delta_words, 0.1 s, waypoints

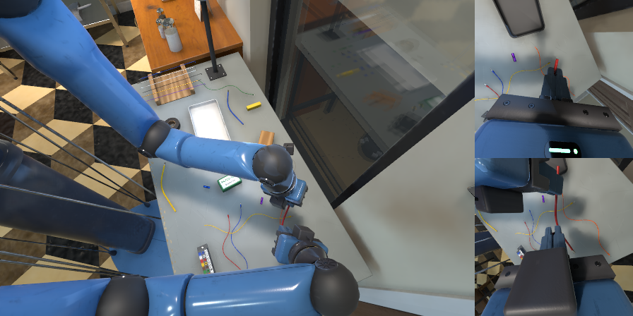R 83 581 92, -14 86 49, 95 25 -17, 6. L 109 599 179, 29 96 -2, 85 -27 -45, 4. Base. Camera 717, -5 89 46, 100 6 0

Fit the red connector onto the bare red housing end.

R right 20 up 70 away 50 tipaway 20 cw 13 tipleft 15 close 6 L left 40 up 40 near 10 tipaway 8 cw 27 tipright 15 close 4 B500501500
